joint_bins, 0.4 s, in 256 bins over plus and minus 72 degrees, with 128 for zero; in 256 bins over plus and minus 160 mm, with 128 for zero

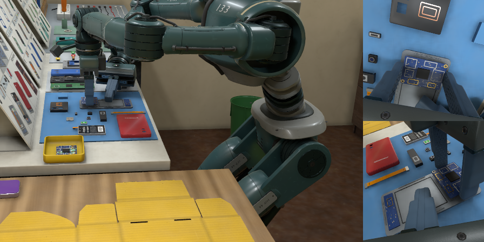R joints 81 51 -104 122 -111 11 4, 409 -5 18, 26 86 -43, 96 -29 1, 0. L joints 93 15 -93 87 -86 88 -108, 463 11 23, -1 0 -100, 0 -100 0, 59. Torso joints 254. Base. Camera 507 1454 487, -19 -92 -34, -98 19 5

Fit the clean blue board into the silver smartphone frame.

128 128 128 128 128 128 128 0 127 128 127 127 127 127 128 128 128 128 128 128
